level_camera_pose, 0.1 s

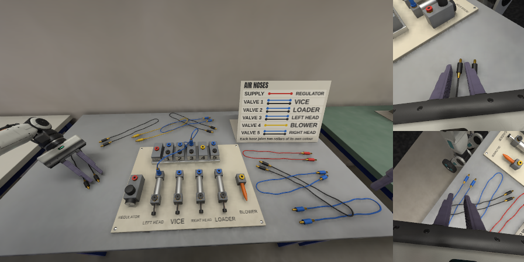R 459 321 126, -29 94 -18, -51 0 86, 27. L -415 499 262, 63 71 -33, -47 1 -88, 31. Base. Head -1 44. Camera 516, 0 69 72, 100 0 0
R615580281471594482449500586027 L396625315563571467453501412031 B500500500 E500500

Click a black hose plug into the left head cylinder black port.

L396625315562571467453501412000
